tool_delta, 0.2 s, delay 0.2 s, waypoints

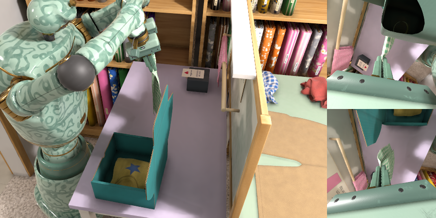R -39 588 891, 31 95 8, -94 32 -7, 3. L -50 584 995, 33 94 -5, -94 33 -8, 4. Base. Camera 944, 0 66 75, 100 0 0

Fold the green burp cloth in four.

R458461545500498496502 L453467536500499497497 B499499500
